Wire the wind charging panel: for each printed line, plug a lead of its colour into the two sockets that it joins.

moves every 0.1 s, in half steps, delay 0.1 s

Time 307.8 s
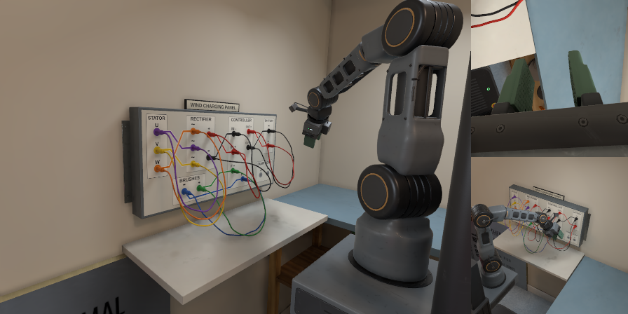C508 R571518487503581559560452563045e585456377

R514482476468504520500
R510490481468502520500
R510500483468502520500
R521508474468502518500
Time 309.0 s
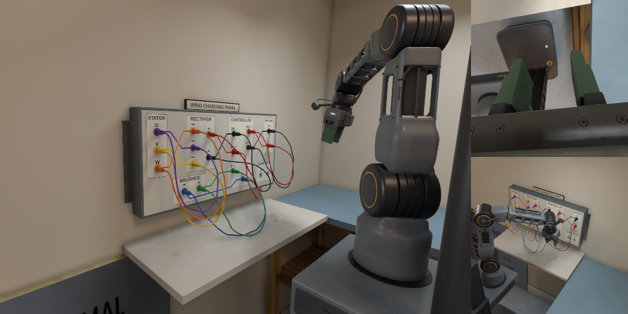C508 R581518474482597517569500573045e584456382

R500500500
hold
hold
hold
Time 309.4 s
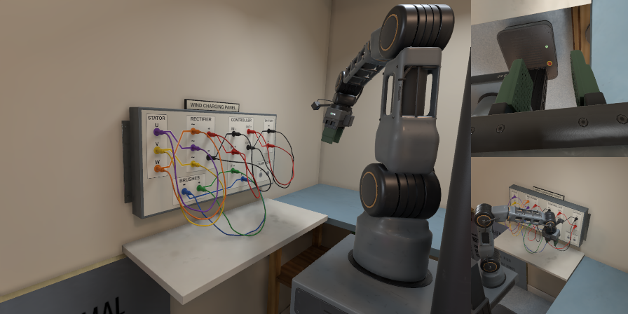C508 R581518474482597517569500573045e584456382

hold
hold
hold
hold
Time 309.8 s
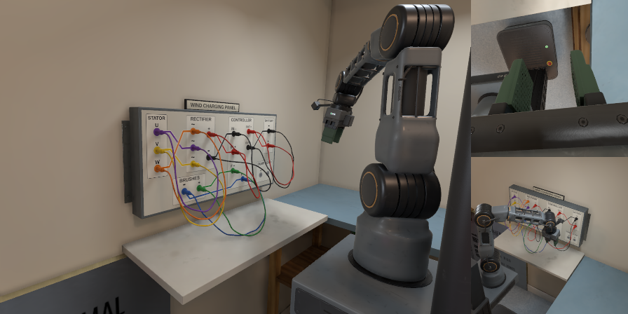C508 R581518474482597517569500573045e584456382

done
